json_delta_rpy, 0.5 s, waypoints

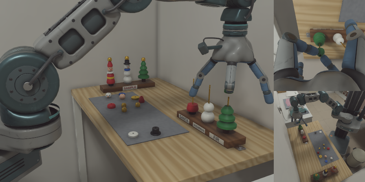R 454 -494 133, 0 0 -100, 99 10 0, 14, tips 0 -16 127, 97 0 156, 0 17 128, -97 0 156. Camera -289 -586 370, 85 43 -30, 44 -90 -2

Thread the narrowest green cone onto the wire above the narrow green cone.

{"arm": {"position": {"x": 0.7, "y": -1.3, "z": -6.3}, "rotation": {"roll": -0.2, "pitch": 0.0, "yaw": 0.0}, "grip": 0.00, "thumb": {"thumb_x": 0.0, "thumb_y": 6.0, "thumb_z": -5.0}, "index": {"index_x": 0.5, "index_y": 0.0, "index_z": -0.1}, "middle": {"middle_x": 0.0, "middle_y": -10.5, "middle_z": -9.5}, "ring": {"ring_x": -0.1, "ring_y": 0.0, "ring_z": -0.1}}}
